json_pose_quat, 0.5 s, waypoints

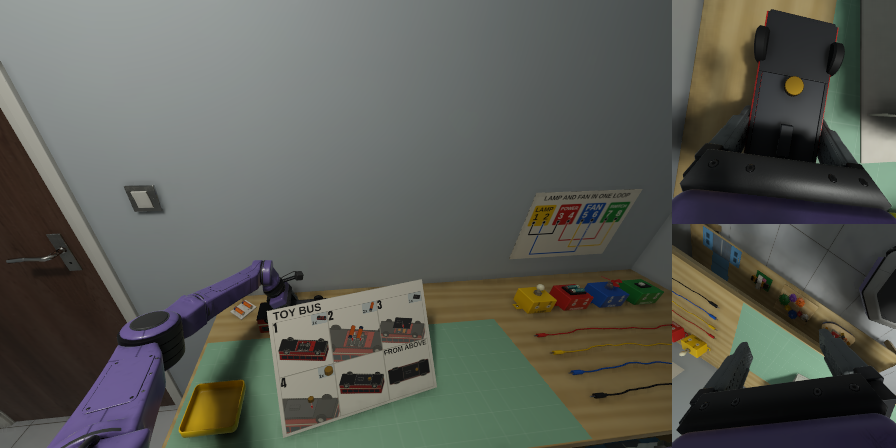R 435 -301 207, 36 -5 -93, -88 31 -36, 94. L 614 428 42, 22 -37 -90, -86 -51 0, 82. Base. Camera 132 40 721, 79 38 -47, 43 -90 0
{"right": {"position": [0.435, -0.301, 0.207], "rotation": [0.132, -0.573, 0.798, -0.128], "gripper": 0.094}, "left": {"position": [0.614, 0.428, 0.042], "rotation": [0.109, 0.849, -0.481, 0.190], "gripper": 0.082}, "base": [0.000, 0.000, 0.000]}

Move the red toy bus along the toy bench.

{"left": {"position": [0.613, 0.425, 0.095], "rotation": [0.109, 0.849, -0.480, 0.190], "gripper": 0.072}}
